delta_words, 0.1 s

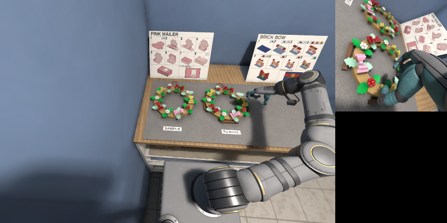R 448 523 437, -2 100 0, -81 -2 59, 29, tips 13 11 91, 13 68 91, 6 36 62. Base. Camera 1504, 0 81 58, 100 0 0

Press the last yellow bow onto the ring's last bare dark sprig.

R right 54 near 48 tipright 1 close 1t500500500i499500500m500500500 B500500500
